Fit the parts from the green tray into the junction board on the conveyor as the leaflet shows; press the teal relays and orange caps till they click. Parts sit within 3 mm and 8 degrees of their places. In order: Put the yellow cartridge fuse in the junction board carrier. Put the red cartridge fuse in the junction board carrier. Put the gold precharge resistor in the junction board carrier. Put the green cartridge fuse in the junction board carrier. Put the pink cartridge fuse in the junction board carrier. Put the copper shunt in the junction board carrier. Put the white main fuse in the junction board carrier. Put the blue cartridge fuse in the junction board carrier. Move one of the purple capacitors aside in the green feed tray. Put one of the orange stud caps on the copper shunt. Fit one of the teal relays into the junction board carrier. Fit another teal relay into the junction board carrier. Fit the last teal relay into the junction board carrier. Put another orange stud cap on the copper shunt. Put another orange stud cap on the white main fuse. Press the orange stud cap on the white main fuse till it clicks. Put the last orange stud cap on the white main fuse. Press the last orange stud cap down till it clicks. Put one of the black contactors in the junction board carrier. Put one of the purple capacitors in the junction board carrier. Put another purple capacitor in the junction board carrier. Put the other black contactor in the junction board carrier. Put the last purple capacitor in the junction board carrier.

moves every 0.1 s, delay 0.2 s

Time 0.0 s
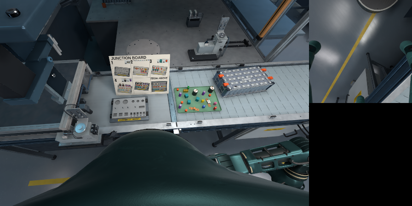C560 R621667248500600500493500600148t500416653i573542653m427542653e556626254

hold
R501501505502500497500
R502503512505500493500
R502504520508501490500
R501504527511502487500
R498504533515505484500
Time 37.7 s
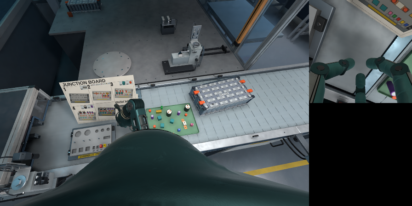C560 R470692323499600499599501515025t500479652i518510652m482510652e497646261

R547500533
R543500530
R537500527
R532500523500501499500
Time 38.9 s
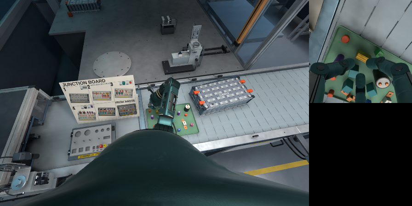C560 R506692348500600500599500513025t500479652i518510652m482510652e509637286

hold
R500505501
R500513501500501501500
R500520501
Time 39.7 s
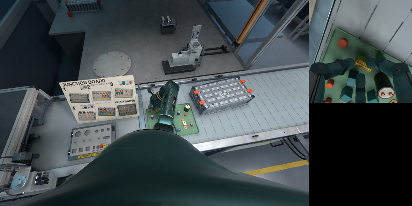C560 R506701348499600500599501512025t500479652i518510652m482510652e510636286

hold
R500501500
hold
hold
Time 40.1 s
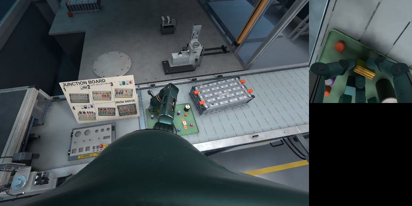C560 R506705348500600500599500512025t500479652i518510652m482510652e510636287

Rt500505500i496498500m504498500
hold
Rt500505500i496498500m504498500
Rt500505500i496498500m502499500
Rt500503498i497498498m504498498
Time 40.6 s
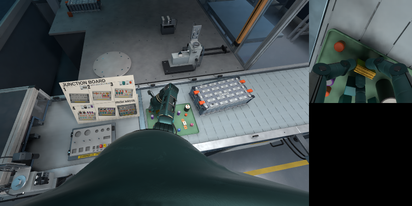C560 R506705348500600500599500512019t500483653i515509652m484509653e510636287

Rt500505497i493496496m508495496
Rt500505497i492496495m510494495
Rt500503498i494497497m507496496
R500495500
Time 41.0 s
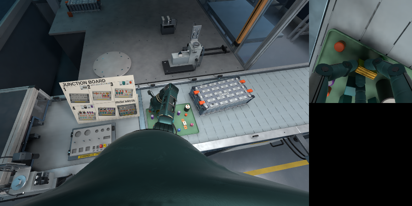C560 R506705348500600500599500512015t500486652i514508652m485508652e510636287

R500486500t500502499
R497478498
R491473494i494497497
R480476489i494497497
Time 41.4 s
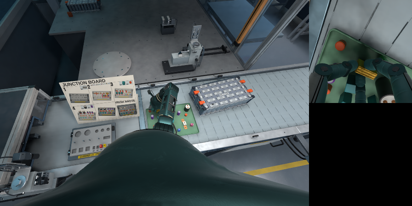C560 R506701348500600500599500512015t500485651i514508652m485508652e509637286

R467484482t500504499i493497497m508496497
R457492476t500504498i492496496m509495496
R450497471500499500500i491496496
R447499469t500505498i491496496m510495495
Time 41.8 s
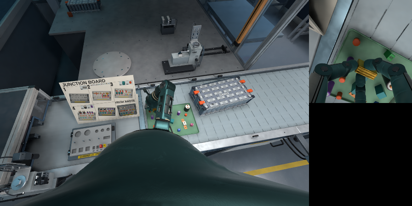C560 R495692342500600500599500512015t500486652i514508652m485508652e503641277

R446500469499499500500i491496496m510495495
R445501469t500504498i491496496m510495495
R445501469500499501500i491496496m510495495
R446500469i491496495m510495495
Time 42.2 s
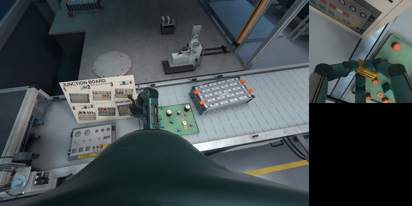C560 R472692329501600500599499513014t500486651i514508652m486508652e496645266

R447500469i491496495m510495495
R449500470500499501500i491496496m510495495
R453500473i491497496m510495495
R457500477i491497496m510495495
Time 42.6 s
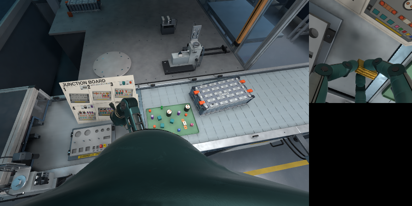C560 R446692314501600500599499515014t500486651i514508652m486508652e492647258

R462501479499499500500i491497496m510495495
R468502482i490497496m510495495
R474504485i490497496m511495495
R482507490i490497496m511495495
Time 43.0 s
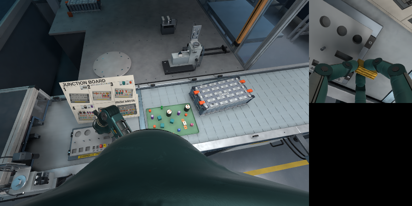C560 R431692305501600500599499516014t500486651i514508652m486508652e488646258

R491510495t500503499i492498496m509496495
R497510498i492498496m509496495
Ri492498496m509496495
Rt500503499i491498496m509496496
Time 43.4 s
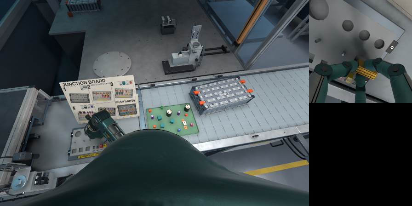C560 R424696302501600500599499516015t500486651i514508652m486508652e487646257

Ri491498496m509496496
Ri491498496m509496496
R499500501i491498497m510496496
R497501501i491498497m510496496
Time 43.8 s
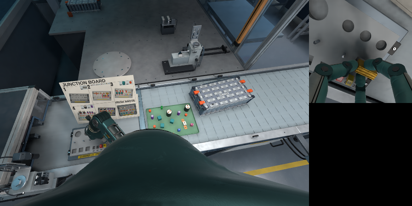C560 R424696301500600499599500516015t500486652i514508652m486508652e487646257

R496501501501501500500i491498496m510496495
Ri491498496m510496495
R500501500i491498496m510496495
Ri491498496m510496495
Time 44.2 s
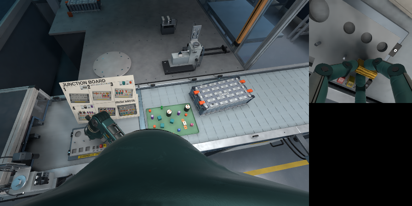C560 R423697302500600500599500515015t500486652i514508652m486508652e486646257

R501502500i491498496m510496495
R501502500t500502499i491498496m510496495
R501502499i491498496m510496495
R500502500i491498496m510496495
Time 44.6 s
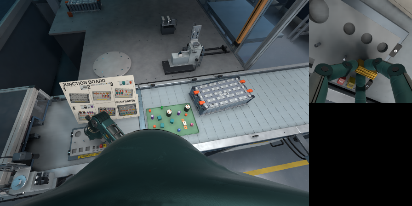C560 R423697302500600500599499515015t500486652i514508652m486508652e486646257

R500504500i491498496m509497495
R500506500i492499496m508497496
R500507500i492498496m509497496
R500508500499500500500t500503499i491498497m510496496
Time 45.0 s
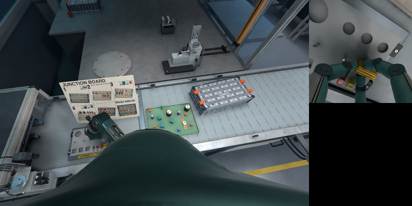C560 R423698302500600501599500515014t500486652i513508651m486508651e486646257

Ri491498497m511496496
Ri491498497m511496496
Ri491498496m511496495
Ri491499496m511496495
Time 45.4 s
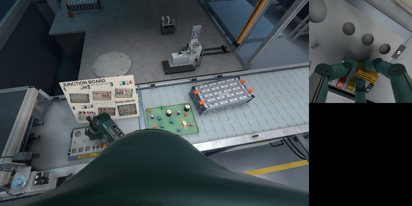C560 R423700302500600500599500515014t500487651i513508651m485509652e486646257

Ri491499497m511496495
Ri491499497m511496495
R500501501i491499497m511496495
R500498501i490499497m511496495
R501495500i490499496m511496495
R500493500i490498496m512496494
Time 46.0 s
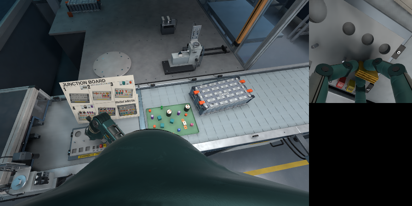C560 R423699302500600500599500515014t500487651i513508651m485508652e486646257

R500493500i489499495m512496494
R499493501i489499495m512496494
Ri490499496m511496495
Ri490499496m511496495
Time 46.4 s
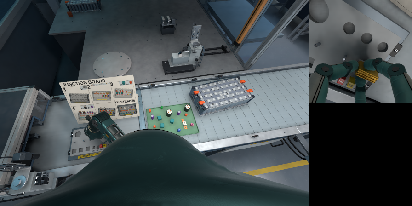C560 R423696302500600500599500515014t500487651i513508651m486508652e486646258

Ri490499496m511496495
Rt500501499i489499496m511496495
R500502499498499499500i489499496m511496495
R500504499495499498500i489499496m511496495
R500505499495499498500i489499495m511496495
